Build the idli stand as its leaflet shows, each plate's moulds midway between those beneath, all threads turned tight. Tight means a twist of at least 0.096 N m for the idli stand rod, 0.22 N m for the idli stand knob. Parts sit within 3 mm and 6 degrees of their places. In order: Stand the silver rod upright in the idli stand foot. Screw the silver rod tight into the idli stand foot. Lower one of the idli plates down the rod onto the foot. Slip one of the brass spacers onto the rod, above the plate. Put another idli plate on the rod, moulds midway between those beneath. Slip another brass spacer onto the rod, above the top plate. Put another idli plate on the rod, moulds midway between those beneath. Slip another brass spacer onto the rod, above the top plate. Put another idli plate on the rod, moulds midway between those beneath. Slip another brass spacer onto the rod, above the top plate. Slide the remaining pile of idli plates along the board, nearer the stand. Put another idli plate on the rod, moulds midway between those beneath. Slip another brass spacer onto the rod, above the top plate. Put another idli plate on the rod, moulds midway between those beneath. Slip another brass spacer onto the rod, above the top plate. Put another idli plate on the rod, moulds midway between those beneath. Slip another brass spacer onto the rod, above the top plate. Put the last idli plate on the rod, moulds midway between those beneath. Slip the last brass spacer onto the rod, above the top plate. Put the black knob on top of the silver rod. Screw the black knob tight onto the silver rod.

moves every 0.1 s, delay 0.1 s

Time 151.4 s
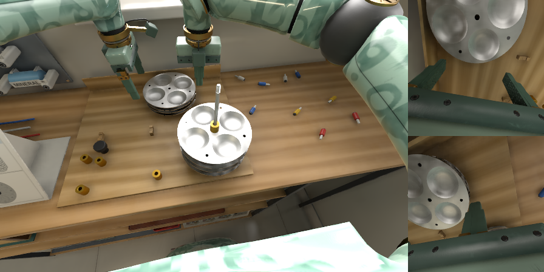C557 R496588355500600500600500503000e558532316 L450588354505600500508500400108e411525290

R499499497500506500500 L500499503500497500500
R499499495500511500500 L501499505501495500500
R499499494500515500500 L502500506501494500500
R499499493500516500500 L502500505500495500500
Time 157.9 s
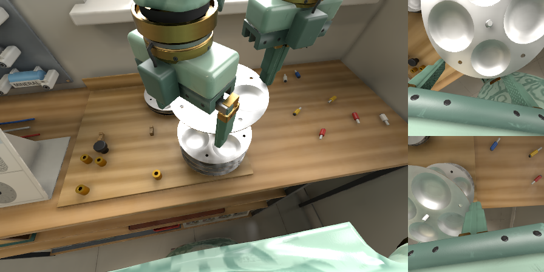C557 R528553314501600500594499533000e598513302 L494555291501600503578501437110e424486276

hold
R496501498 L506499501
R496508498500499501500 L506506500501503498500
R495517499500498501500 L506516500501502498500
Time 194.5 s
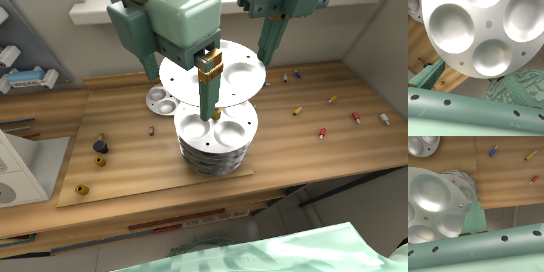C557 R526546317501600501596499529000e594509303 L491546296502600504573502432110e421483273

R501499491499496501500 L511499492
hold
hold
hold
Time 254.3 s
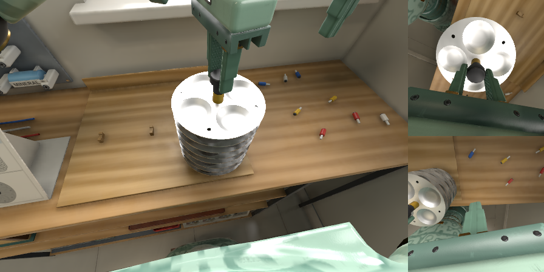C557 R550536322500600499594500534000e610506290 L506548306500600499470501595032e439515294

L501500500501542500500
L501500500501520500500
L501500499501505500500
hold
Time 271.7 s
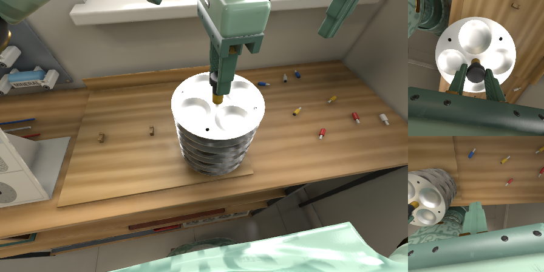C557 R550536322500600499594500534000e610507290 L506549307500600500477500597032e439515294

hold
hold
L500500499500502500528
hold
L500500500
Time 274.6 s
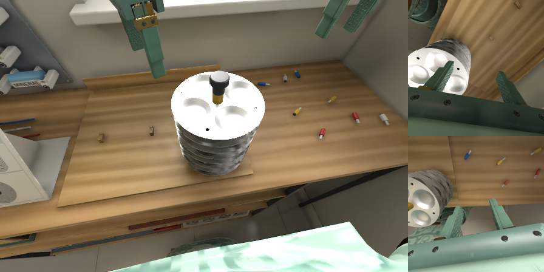C557 R555536324500600500594500534050e612507288 L476543315500600500446500584081e413510287

hold
hold
hold
hold
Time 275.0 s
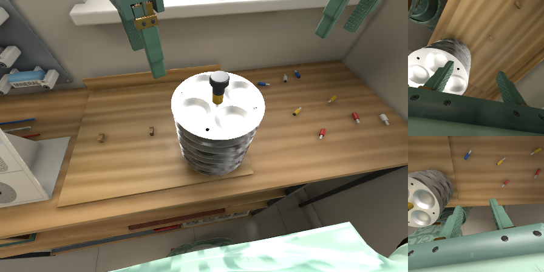C557 R555536324500600500594500534050e612507288 L476543315500600500446500584081e413510287

done
